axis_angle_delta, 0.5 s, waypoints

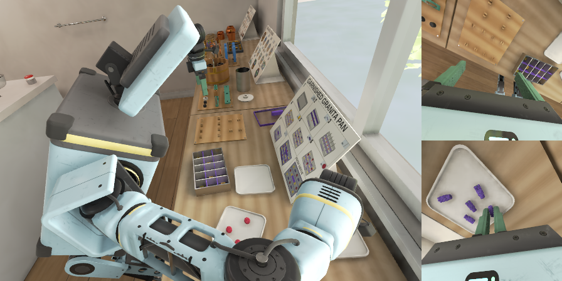R 558 -332 23, 0 0 -100, -75 -67 0, 10. L 391 301 257, 1 0 -100, 0 -100 0, 110. Base. Camera 254 -605 659, 12 79 -60, 96 -24 -13

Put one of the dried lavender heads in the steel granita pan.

right position: -0.6 1.0 4.4; rotation: 0.01 -0.04 -1.00 1.0; gripper: 0.9
base: 0.0 0.0 0.0
